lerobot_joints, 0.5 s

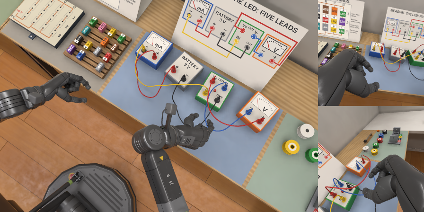R joints 67 30 -73 96 14 -98 146, 616 -179 1011, 69 17 -71, 24 -97 0, 15, tips 15 25 124, 15 68 126, 6 43 74, -10 40 66, -22 39 60. L joints 12 31 -14 137 21 -81 82, 434 160 1012, 35 -61 -71, -87 -50 0, 16, tips 15 -25 125, 15 -68 125, 6 -44 74, -10 -40 66, -21 -39 59. Torso joints 339. Base. Camera 390 -213 1873, 19 18 -96, 66 -75 -1
{"right_j1.pos": 67.5, "right_j2.pos": 29.7, "right_j3.pos": -72.8, "right_j4.pos": 95.5, "right_j5.pos": 14.1, "right_j6.pos": -97.6, "right_j7.pos": 146.0, "right_grip.pos": 16, "right_thumb_x.pos": 15.2, "right_thumb_y.pos": 25.3, "right_thumb_z.pos": 124.4, "right_index_x.pos": 15.1, "right_index_y.pos": 68.3, "right_index_z.pos": 125.7, "right_middle_x.pos": 6.4, "right_middle_y.pos": 43.3, "right_middle_z.pos": 73.9, "right_ring_x.pos": -9.8, "right_ring_y.pos": 40.0, "right_ring_z.pos": 66.1, "right_little_x.pos": -21.6, "right_little_y.pos": 38.7, "right_little_z.pos": 59.7, "left_j1.pos": 12.4, "left_j2.pos": 31.2, "left_j3.pos": -13.5, "left_j4.pos": 137.4, "left_j5.pos": 21.4, "left_j6.pos": -81.4, "left_j7.pos": 81.8, "left_grip.pos": 16, "left_thumb_x.pos": 14.7, "left_thumb_y.pos": -25.3, "left_thumb_z.pos": 124.5, "left_index_x.pos": 14.9, "left_index_y.pos": -68.3, "left_index_z.pos": 125.0, "left_middle_x.pos": 6.5, "left_middle_y.pos": -43.8, "left_middle_z.pos": 74.5, "left_ring_x.pos": -9.7, "left_ring_y.pos": -40.0, "left_ring_z.pos": 66.0, "left_little_x.pos": -21.0, "left_little_y.pos": -39.4, "left_little_z.pos": 59.4, "t1.pos": 339.3, "forward.pos": 0.0, "left.pos": 0.0, "turn_left.pos": 0.0}

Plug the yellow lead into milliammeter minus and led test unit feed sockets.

{"done": true}
